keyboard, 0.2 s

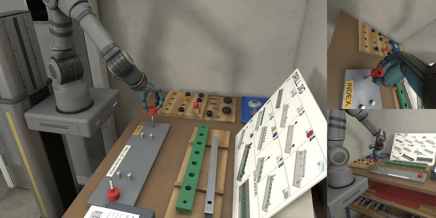R -56 435 814, 0 100 0, 84 0 54, 25, tips 12 19 104, 20 56 105, 5 57 105. Base. Camera 534, -2 48 88, 100 4 0

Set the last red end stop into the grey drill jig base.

> f14 x14
